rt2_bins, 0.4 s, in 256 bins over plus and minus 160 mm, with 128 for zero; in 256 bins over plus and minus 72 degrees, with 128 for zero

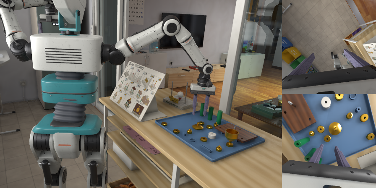R 42 -714 61, 1 0 -100, 9 100 0, 49. L 476 223 382, 0 0 -100, 0 -100 0, 128. Base. Camera -1176 -315 567, 95 -5 -32, -4 -100 5

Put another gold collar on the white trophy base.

0 105 120 118 128 128 126 157 128 128 128 128 128 128 0 128 128 128
